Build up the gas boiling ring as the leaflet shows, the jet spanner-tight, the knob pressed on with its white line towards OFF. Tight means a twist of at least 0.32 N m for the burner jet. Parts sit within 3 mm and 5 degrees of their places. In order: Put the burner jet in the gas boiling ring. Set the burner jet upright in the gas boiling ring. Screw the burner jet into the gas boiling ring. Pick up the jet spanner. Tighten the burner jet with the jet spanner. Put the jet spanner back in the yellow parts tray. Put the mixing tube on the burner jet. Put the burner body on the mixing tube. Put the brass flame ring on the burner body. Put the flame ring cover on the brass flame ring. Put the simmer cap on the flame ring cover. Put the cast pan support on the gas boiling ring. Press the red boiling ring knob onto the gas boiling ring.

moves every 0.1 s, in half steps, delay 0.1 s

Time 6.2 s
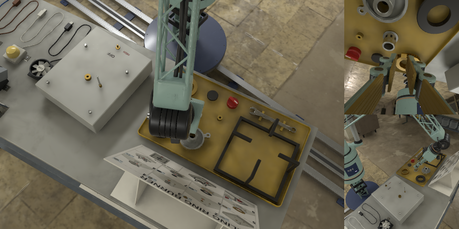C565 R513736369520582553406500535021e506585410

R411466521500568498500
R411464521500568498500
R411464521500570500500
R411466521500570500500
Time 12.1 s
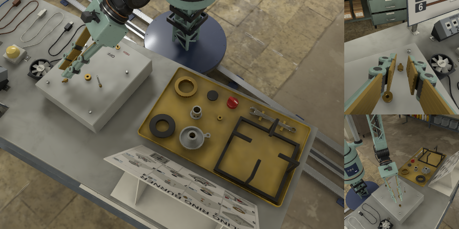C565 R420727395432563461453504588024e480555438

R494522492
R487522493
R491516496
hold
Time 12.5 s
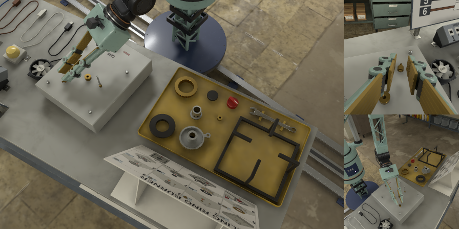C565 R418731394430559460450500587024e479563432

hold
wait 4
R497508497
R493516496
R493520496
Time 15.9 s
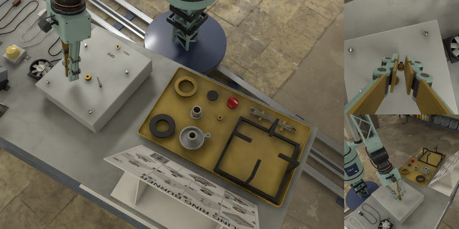C565 R422729392487596473441514580013e464543460

R507498495528478469500
R507500497529478470500
R508502500533476473500
R506502499535476473500
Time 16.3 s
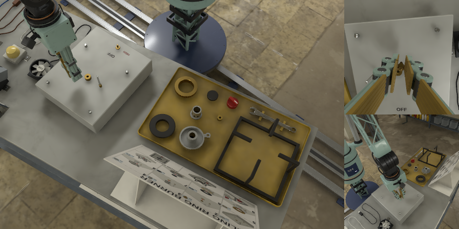C565 R425728391511599494432512572013e458549457

R506502499538476476500
R509502498540474476500
R509504498544474479500
R508506500545474482500
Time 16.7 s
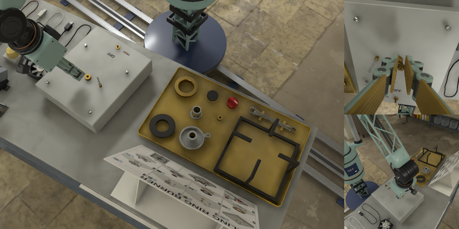C565 R426727391526594523421507561013e452564445

R513512499540478485500
R517518496533484489500
R515526497520490494500
R508528500509496498500
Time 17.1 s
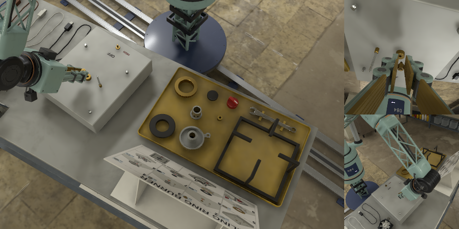C565 R429729391529582549414500551013e451584429

R502520500
hold
R500502500498500500500
hold
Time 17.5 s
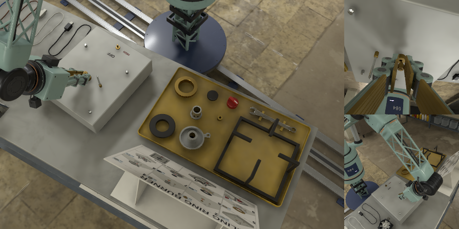C565 R429733390529581551414500550013e450589426

R500500500
hold
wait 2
R502502500502500498500
R503504503
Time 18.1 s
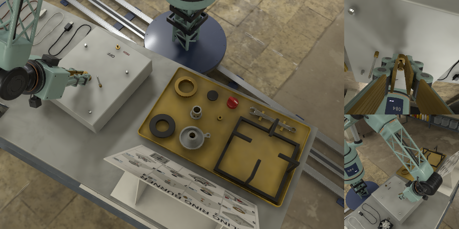C565 R429733391529581551413500550013e450589426

R504508501
R502508500
R500508500
R500506500
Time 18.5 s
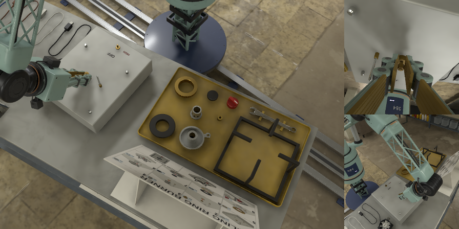C565 R430734391530580552413500550013e450590425

R500504500
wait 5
R500502500500500500510
hold
hold
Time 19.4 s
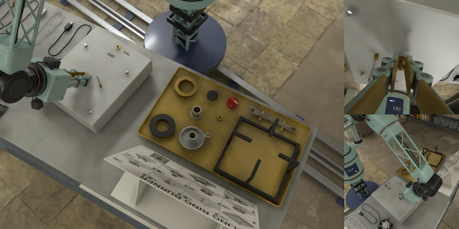C565 R430735391530580552413500550013e450591425

hold
hold
hold
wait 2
R501490504498498500500
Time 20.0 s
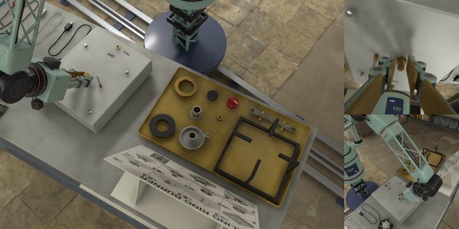C565 R430735391530580552413500550024e450591425

R503480507493490496500
R505480507477472491500
R505490505464452486500
R503492505458442486500
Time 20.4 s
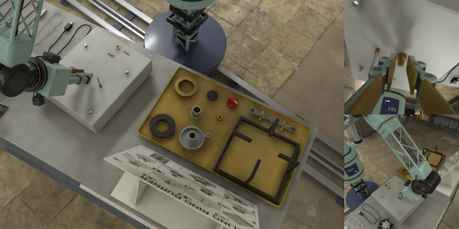C565 R430733392528583549409506541024e452585428

R501492504456438488500
R501492504457434490500
R503492505461432493500
R503494503464430498500
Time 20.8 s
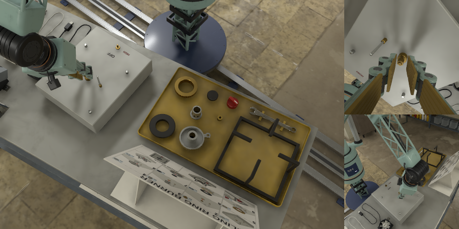C565 R431731393518593532403522493024e457569437

R503494505465430500500
R503494505467430503500
R503494505469430503500
R503494507472434506500
